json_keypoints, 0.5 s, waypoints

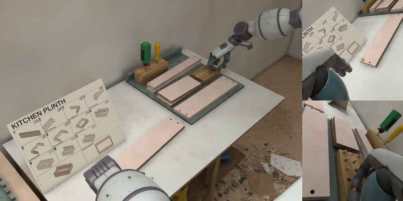R 678 -594 48, 7 3 -100, 70 71 7, 0, tips 24 44 133, 28 70 136, 8 54 93. L 640 422 168, 0 0 -100, -75 66 0, 119, tips 22 14 152, 30 -130 154, 6 -130 154. Base. Camera 190 902 1078, 40 -66 -63, -85 -52 0
{"right": {"points": [669.1, -597.4, 167.1, 670.7, -600.7, 46.8, 684.7, -586.6, 48.2], "thumb": [24.2, 44.4, 133.3], "index": [27.6, 69.7, 135.6], "middle": [8.5, 54.3, 93.0]}, "left": {"points": [640.6, 421.5, 287.5, 588.1, 467.6, 167.7, 692.8, 376.2, 167.3], "thumb": [21.5, 13.7, 151.9], "index": [29.9, -129.7, 153.6], "middle": [5.8, -130.2, 154.5]}, "base": [0.0, 0.0, 0.000]}

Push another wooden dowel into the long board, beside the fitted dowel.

{"right": {"points": [668.1, -598.0, 163.1, 669.5, -601.5, 42.7, 683.6, -587.3, 44.1], "thumb": [25.1, 49.5, 130.3], "index": [28.7, 64.3, 132.6], "middle": [8.5, 53.8, 87.8]}, "left": {"points": [641.0, 420.9, 287.7, 588.5, 467.1, 167.9, 693.2, 375.7, 167.4]}, "base": [-0.3, -0.1, 0.000]}
